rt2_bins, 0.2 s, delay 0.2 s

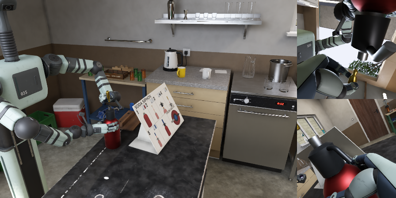R 445 208 158, -1 99 -14, 100 1 0, 76, tips 14 -3 105, 19 82 105, 4 89 105, -10 92 102. L 436 225 304, 68 -51 53, 58 81 5, 5, tips 14 -27 104, 13 -52 105, 6 -37 53, -9 -36 47. Base. Camera 1128 -721 788, -39 83 -40, 91 42 -2

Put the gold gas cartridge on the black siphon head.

0 128 128 128 128 128 128 61 128 128 128 128 128 128 128 128 128 128 128 128 129 127 127 128 128 128 255 128 128 128 128 128 128 128 128 128 128 128 128 128 128 128
